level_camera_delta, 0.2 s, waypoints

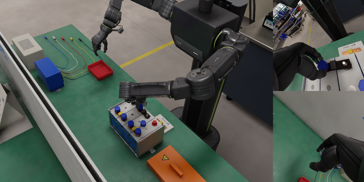R -186 787 1073, 0 100 0, -80 0 -61, 21, tips 13 16 105, 13 62 105, 5 36 62, -8 34 56, -18 33 50. L 17 899 808, 0 100 0, -45 0 -89, 24, tips 13 -20 104, 20 -56 106, 6 -56 105, -8 -34 55, -18 -33 50. Base. Camera 1055, 0 71 71, 100 0 0

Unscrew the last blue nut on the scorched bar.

R500500500t500500500i501500500m500500499r500500500l500500500 L500500500500500500484t500491498i499505499m500502499r500500499l500500498 B500500500
